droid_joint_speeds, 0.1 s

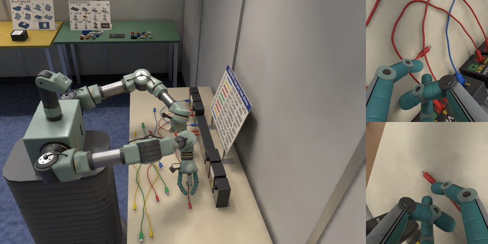R joints 102 4 -129 68 -124 116 107, 584 -185 59, 1 -64 -77, -2 77 -64, 24, tips 0 29 102, 13 8 146, -14 8 147. L joints 105 18 -122 77 -130 118 105, 576 255 84, -1 58 -82, -1 82 58, 24, tips 0 -29 103, 14 -8 146, -14 -8 147. Torso joints 296. Base. Camera 402 -1050 1127, 13 79 -60, 99 -13 4

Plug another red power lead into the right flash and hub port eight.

[-0.13, 0.04, -0.02, -0.01, -0.07, -0.11, 0.11, 0.83, 0.000, 0.000, 0.000, 0.000, 0.000, 0.000, 0.000, 0.000, 0.000, 0.00, 0.00, 0.00, 0.01, 0.00, 0.00, 0.00, 0.83, 0.000, 0.000, 0.000, 0.000, 0.000, 0.000, 0.000, 0.000, 0.000, 0.000, 0.000, 0.000, 0.00]
